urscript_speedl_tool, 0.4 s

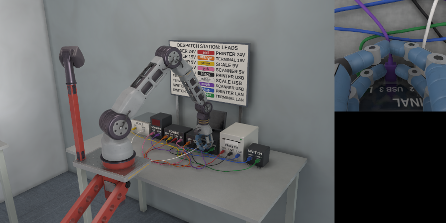R 182 812 1769, 0 100 0, -80 0 61, 0, tips 18 -5 144, 18 5 143, -18 14 146, -18 -13 146. Base. Camera 1661, -1 31 95, 100 4 0

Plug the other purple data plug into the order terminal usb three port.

speedl(in_tool([0.008, 0.000, 0.000, 0.00, 0.00, 0.00]), a=5)
rq_move(212)
set_thumb([0.000, -0.072, 0.027])
set_index([0.000, 0.090, 0.041])
set_middle([0.000, 0.094, 0.043])
set_ring([0.000, -0.095, 0.046])
set_base([0.000, 0.000, 0.000])
